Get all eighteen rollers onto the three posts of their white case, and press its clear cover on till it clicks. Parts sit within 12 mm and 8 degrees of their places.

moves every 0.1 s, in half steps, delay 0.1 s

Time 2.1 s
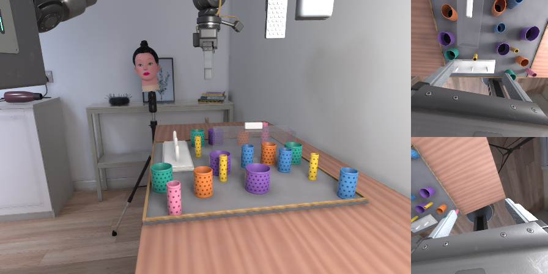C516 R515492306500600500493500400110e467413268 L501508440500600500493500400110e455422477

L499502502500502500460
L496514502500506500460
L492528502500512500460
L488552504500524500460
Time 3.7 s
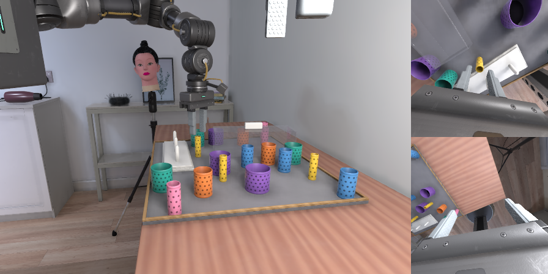C516 R515492306500600500493500400110e467413268 L492551444500600500434500425035e459453485

hold
hold
L500518500
L498538499e506530499
L498542499e506538499
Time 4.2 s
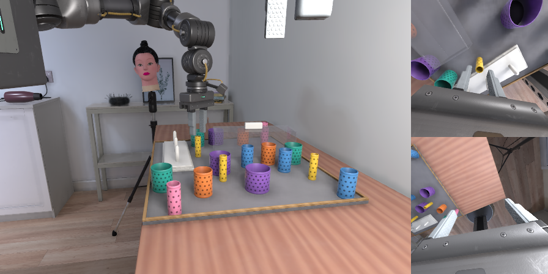C516 R515492306500600500493500400110e467413268 L492554444500600500434500425035e459456485

L500534500e502532501
L500520500
hold
hold
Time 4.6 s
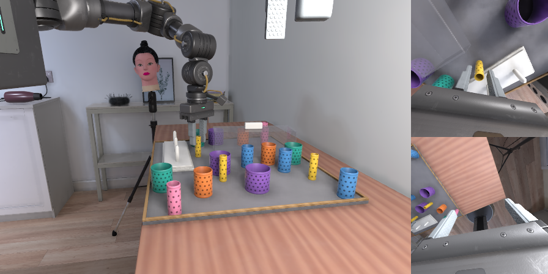C516 R516492306500600500493500400110e467413268 L492560444500600500434500425035e460460485

hold
hold
L500500500500500500481
hold
hold
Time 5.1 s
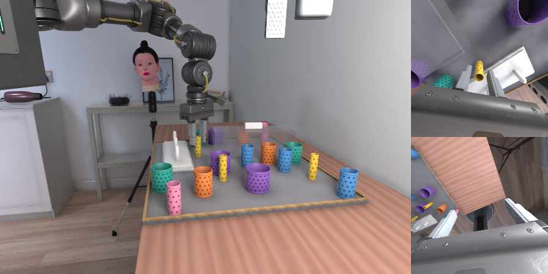C516 R515492306500600500493500400110e467413268 L492560444500600500434500425031e460460485

hold
hold
hold
L500490500
L499476502500502500500
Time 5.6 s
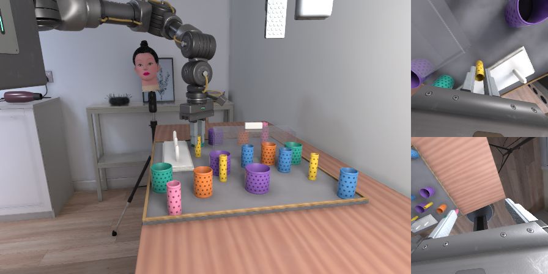C516 R515492306500600500493500400110e467413268 L492559444500600500434500425019e460460485

L492458502500510500500
L480444502500520500500
L471444501500530500500
L467450503500536500500
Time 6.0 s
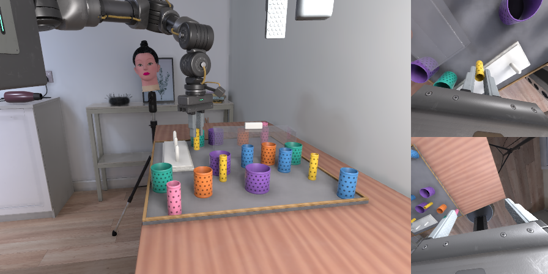C516 R516492306500600500493500400110e467413268 L489550444500600500427500432019e455455488

L467458503500536500500
L467462503500536500500
L467468503502536501500e479480511
L466474505502536501500e478482512
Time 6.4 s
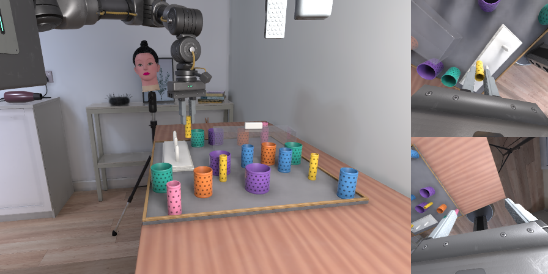C516 R515492306500600500493500400110e467414268 L483541445500600500411500454019e450451492

L466484505500536500500
L467494503500536500500
L472506504500530500500
L482516503499520502500
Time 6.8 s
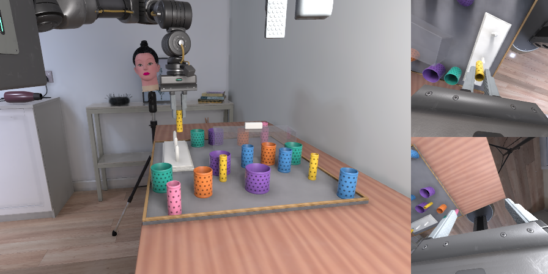C516 R515492306500600500493500400110e467413268 L475539446501600500402501480019e446451495

L490518501501512503500
L496510500
hold
hold
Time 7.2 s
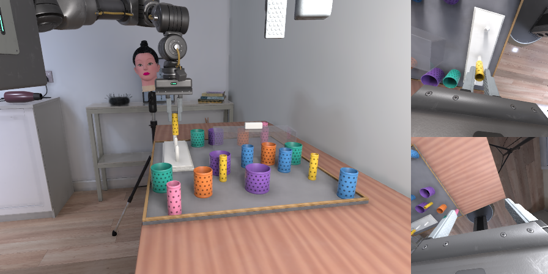C516 R516492306500600500493500400110e467413268 L474541446499600500401500486018e446452495

L500500500
L500502500
L501510498
L501518498
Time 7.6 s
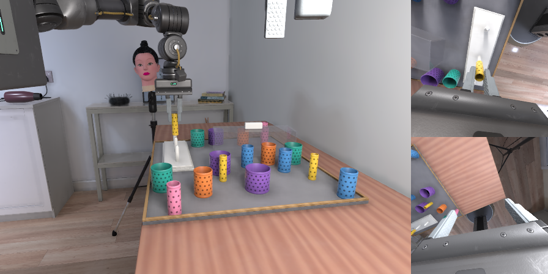C516 R515492306500600500493500400110e467413268 L474542446499600500401500485018e446452494

L500532500
L500542500
L500548500
L500548500
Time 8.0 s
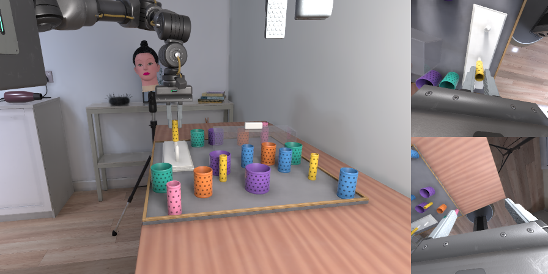C516 R515492306500600500493500400110e467413268 L474549446499600500401499485018e448457494

L498536499499500497500
L498522499
hold
L500502500500500500500
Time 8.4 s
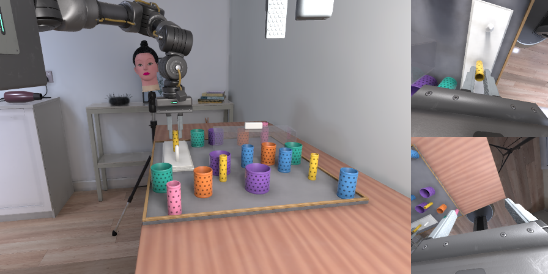C516 R515492306500600500493500400110e467413268 L474556446500600500401500485018e448460494

hold
hold
L500500500500500500516
hold
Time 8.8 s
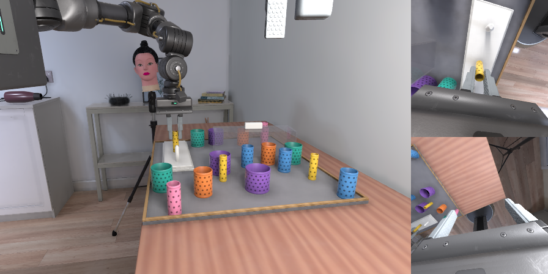C516 R515492306500600500493500400110e467413268 L474556446500600500401500485018e449460494

hold
hold
L500498500
hold
